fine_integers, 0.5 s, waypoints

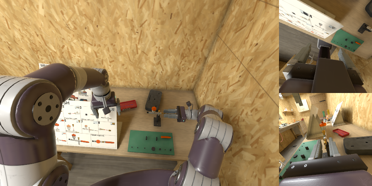R 475 -267 111, 26 96 -5, 97 -26 -1, 25. L 408 71 291, 0 0 -100, 0 -100 0, 94. Base. Camera 23 -16 810, 68 -12 -72, -17 -99 0
47496,-26746,11144,-14448,-10944,-13633,2532,40770,7099,29073,-31395,2,47,9400,0,0,0

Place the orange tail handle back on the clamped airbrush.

45727,-27165,14124,-17323,-13426,-11161,2632,40721,7201,29089,-31412,2,19,9400,1,2,-5
